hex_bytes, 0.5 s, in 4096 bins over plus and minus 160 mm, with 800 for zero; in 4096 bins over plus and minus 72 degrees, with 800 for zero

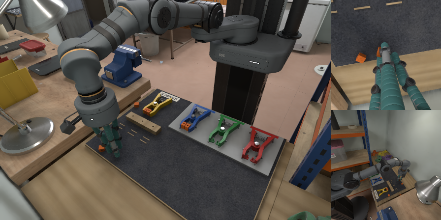R -188 482 390, 4 100 -3, 100 -4 -4, 22. Base. Camera 529, -4 65 76, 100 7 0

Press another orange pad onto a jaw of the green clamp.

839DC77B55A15ED6B3ED5800800800
